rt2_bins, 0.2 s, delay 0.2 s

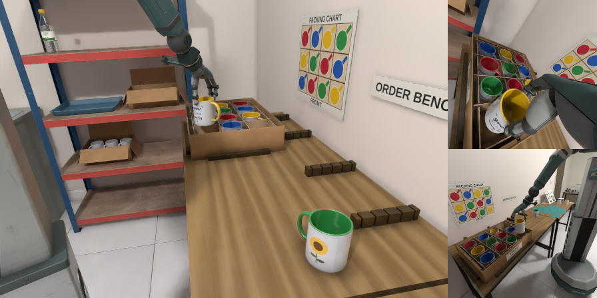R 327 -641 210, 1 1 -100, 35 -94 -1, 72, tips 15 4 125, 21 91 125, 4 89 125. Base. Camera -550 -186 442, 78 -47 -41, -53 -84 -5

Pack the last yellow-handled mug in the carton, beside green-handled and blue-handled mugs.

0 128 128 110 128 128 128 104 128 128 128 128 128 128 128 128 128 128 128 128
